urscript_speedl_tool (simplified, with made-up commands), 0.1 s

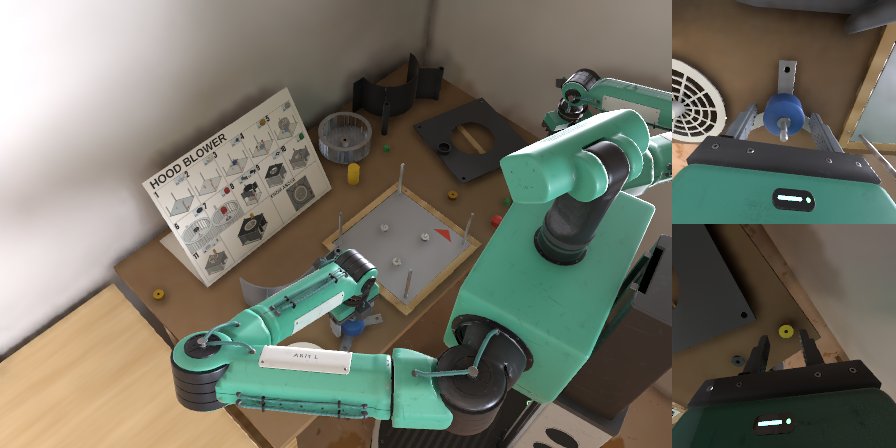R 594 1226 1131, 0 100 0, 96 -1 29, 44. L 35 1249 624, 0 100 0, 78 0 63, 78. Base. Camera 1277, 0 81 58, 100 0 0

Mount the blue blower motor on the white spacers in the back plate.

right: speedl(in_tool([0.000, 0.000, 0.000, 0.00, 0.00, 0.00]), a=5)
right: rq_move(153)
left: speedl(in_tool([0.000, 0.000, 0.000, 0.00, 0.00, 0.00]), a=5)
left: rq_move(75)
set_base([0.000, 0.000, 0.00])
